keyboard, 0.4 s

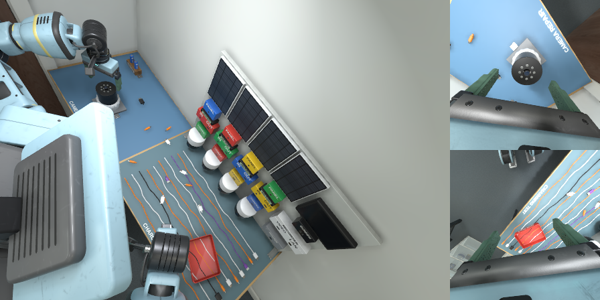R 45 690 14, 0 100 0, -2 0 100, 110. L -252 769 643, 1 100 1, -95 0 32, 105. Base. Camera 940, 28 84 45, 95 -32 0

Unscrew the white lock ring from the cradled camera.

L> a4 f53 w3
